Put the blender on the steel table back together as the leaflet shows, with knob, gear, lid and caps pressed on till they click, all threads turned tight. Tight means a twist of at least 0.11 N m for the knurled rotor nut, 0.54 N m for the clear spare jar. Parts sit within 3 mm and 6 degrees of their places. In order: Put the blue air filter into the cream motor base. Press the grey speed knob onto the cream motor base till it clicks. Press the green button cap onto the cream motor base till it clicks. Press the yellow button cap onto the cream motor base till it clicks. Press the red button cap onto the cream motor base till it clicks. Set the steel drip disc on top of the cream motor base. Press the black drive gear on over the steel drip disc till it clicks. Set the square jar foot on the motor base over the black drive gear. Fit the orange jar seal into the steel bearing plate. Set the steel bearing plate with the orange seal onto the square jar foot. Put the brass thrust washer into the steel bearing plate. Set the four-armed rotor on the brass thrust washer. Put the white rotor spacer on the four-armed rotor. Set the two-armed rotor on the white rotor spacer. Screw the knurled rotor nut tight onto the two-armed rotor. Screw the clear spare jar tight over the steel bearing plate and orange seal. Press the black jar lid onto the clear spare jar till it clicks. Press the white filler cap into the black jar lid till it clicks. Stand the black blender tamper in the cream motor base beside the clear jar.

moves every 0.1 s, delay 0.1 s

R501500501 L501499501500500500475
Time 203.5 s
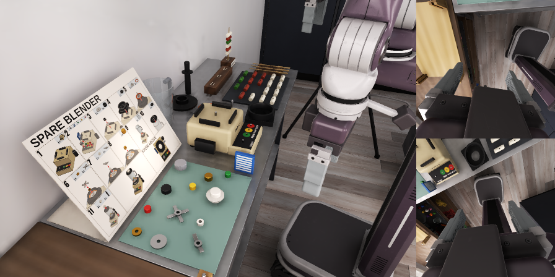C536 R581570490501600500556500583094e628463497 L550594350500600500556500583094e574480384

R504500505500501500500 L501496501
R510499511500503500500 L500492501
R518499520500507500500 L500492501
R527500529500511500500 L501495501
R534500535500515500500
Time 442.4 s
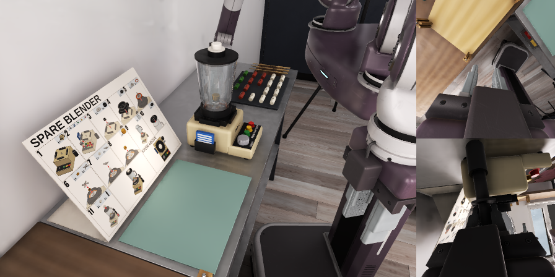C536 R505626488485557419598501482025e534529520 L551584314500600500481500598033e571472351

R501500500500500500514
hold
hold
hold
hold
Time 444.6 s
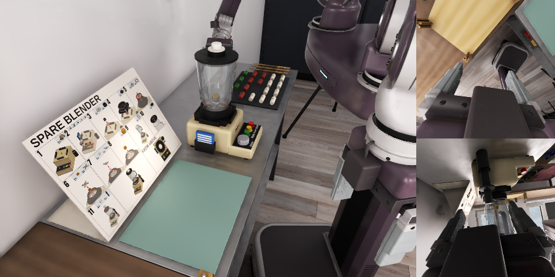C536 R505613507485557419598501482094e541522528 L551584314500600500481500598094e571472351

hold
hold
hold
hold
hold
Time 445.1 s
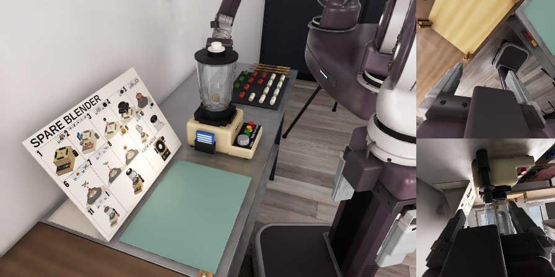C536 R505613507485557419598501482094e541522528 L551584314500600500481500598094e571472351

hold
hold
hold
hold
hold
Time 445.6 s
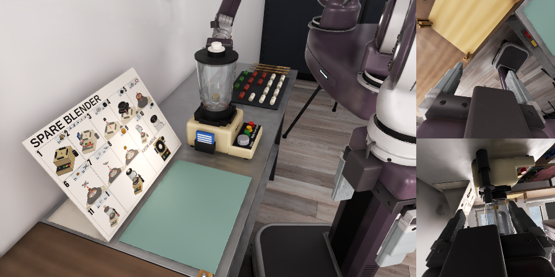C536 R505613507485557419598501482094e541522528 L551584314500600500481500598094e571472351

done
